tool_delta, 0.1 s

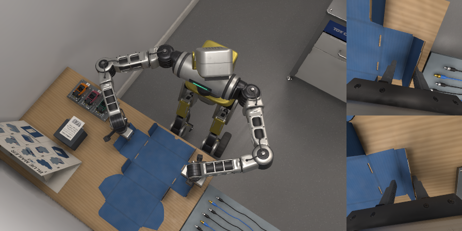R -290 1557 529, 0 100 0, -83 1 56, 41. L 52 1557 302, 0 100 1, 83 1 -55, 40. Base. Camera 1615, -3 92 38, 100 3 0

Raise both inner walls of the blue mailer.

R500502501500500500500 L501501500499500500500 B500500500
